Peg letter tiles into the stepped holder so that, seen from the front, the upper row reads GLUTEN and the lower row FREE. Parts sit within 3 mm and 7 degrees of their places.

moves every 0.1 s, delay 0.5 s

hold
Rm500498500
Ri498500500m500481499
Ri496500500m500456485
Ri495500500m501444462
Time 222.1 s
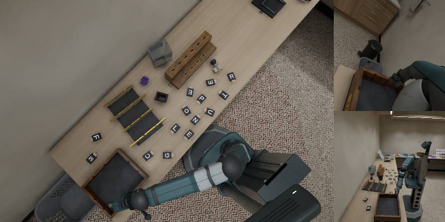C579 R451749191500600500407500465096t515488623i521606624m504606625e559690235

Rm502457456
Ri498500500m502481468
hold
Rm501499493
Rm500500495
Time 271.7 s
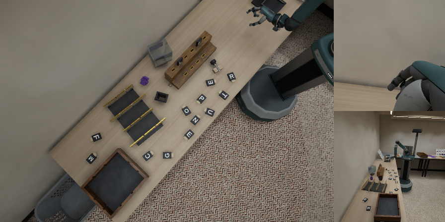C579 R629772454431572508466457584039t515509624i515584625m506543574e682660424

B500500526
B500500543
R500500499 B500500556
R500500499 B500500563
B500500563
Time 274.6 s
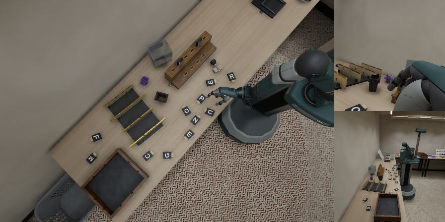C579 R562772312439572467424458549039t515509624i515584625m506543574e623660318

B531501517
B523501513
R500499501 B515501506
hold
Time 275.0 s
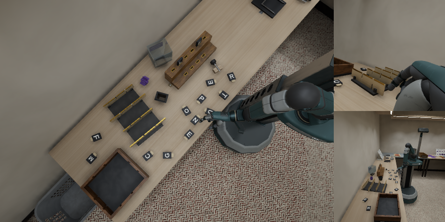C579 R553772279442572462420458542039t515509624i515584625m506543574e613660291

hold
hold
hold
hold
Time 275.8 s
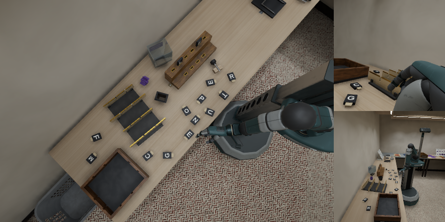C579 R549772265444572459418458539039t515509624i515584625m506543574e609660279

R496514515493506495500
R494519522489510492500
R493523527486513490500
R494526531485514489500
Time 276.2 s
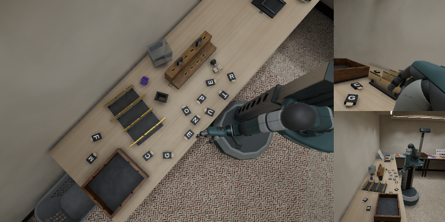C579 R549772265444572459418459540039t515509624i515584625m506543574e609660279

R495525530486514489500
R496521527489513490500
R498515520492509493500
R498509513495506496500
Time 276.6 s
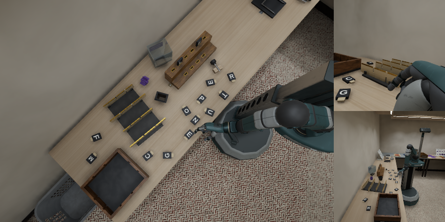C579 R547780273446571455421475556039t515509624i515584625m506543574e605664283

R499504507498503498500
R500501503
hold
hold
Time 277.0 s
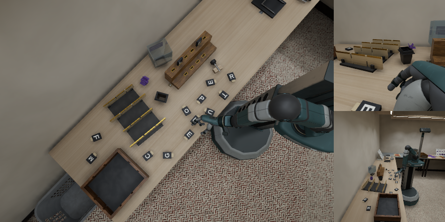C579 R545790284448571452431497572039t515509624i515584625m506543574e602668289

R497502497500499500500t500504500i500496500
R493505493500498500500t500506500i500495500
R487510487500497500500t500503500i500497500
R483513484500496500500t500507500i500494500m500500499
R485514484500497500500t500499500i499500500m500501500
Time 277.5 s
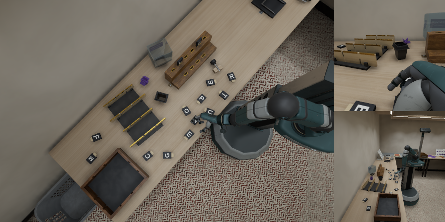C579 R545791285448571452433500574039t515509624i515584625m506543574e602668290

R488513487499498500500t500499500i500501500m500500501
R493513492500498500500m500500501
R496512496t500506500i500495500
R498508498t500510500i500490500
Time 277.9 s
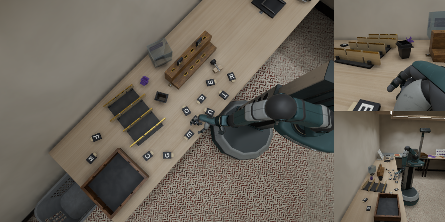C579 R541794281449571451430500572033t515514625i515580625m506543574e599672287

R499505499t500507499i500493499m500500499
Rt500503500i500496500
Rt500504499i501496499
Rt500513498i501486498m500500498
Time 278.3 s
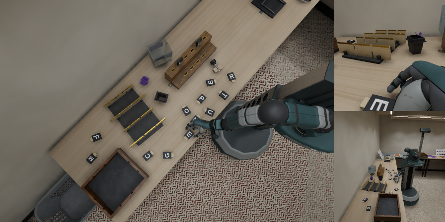C579 R536800276451571449428500569033t515514625i515580625m506544575e596678285

Rt501523494i503478494m500500497
Rt501521495i502480495m500500497
R500495500t500514497i501488497m500500497
R500487499t499507499i500493499m500500497
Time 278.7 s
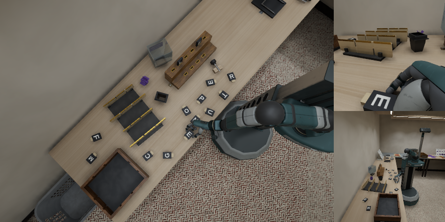C579 R536801276451571448427500569023t516520624i515573625m506544574e596679285

R498476497503498502500t500506499i501494499m500500497
R495467494506495505500m500500497
R489459489510492508500i501494499m500500497
R486457484514489510500t500506499m500500497
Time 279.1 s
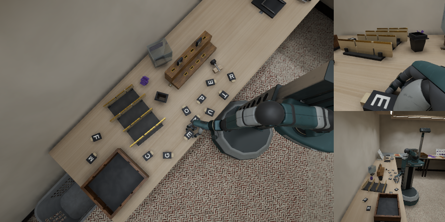C579 R536801276452571448427500569021t516521624i515571625m506544570e596679285

R483459480517487512500
R482463478519486513500t500505499m500501498
R481468476520486512500t501505499
R481470475520487512500i500495499
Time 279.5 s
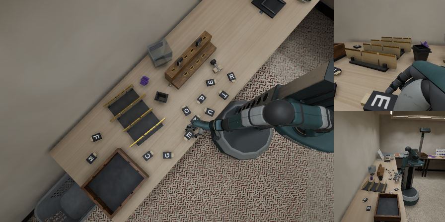C579 R533787274450572451423489563022t515521624i516572625m506544567e602669284

R483472474520488511500
R483471474520488510500
R483472473521489509500t501508499i501493499
R483472472521489508500t500508499
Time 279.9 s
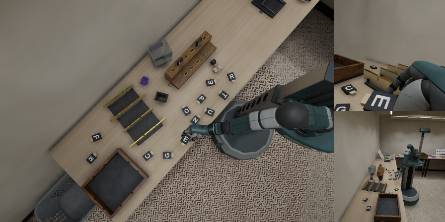C579 R525771265446575461417460539023t515521624i516572625m506545564e607662279

R484471471521489507500
R485472472521490505500
R486475475519491504500
R488478477516492503500
